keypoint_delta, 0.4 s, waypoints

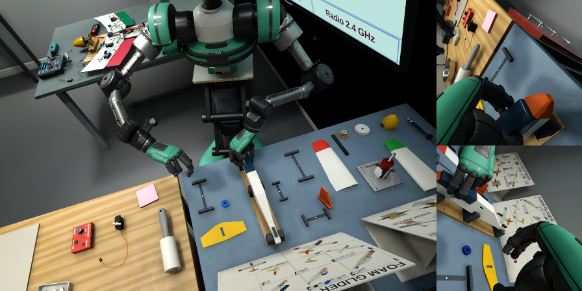R -223 699 422, 25 88 -40, 92 -35 -20, 44, tips 15 17 124, 24 77 125, 6 77 125, -10 40 66, -21 39 59. L -9 778 507, 19 93 -32, 96 -10 26, 27, tips 14 -24 124, 24 -66 125, 6 -66 125, -10 -43 56, -22 -42 51. Base. Camera 861, -11 79 60, 99 14 0

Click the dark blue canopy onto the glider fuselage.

R501500500495502501503499499t500500500m500500500r500500500l500500501 L500502500506499502497500499t500503500i500498500m500497500r500500500l500500501 B500500500
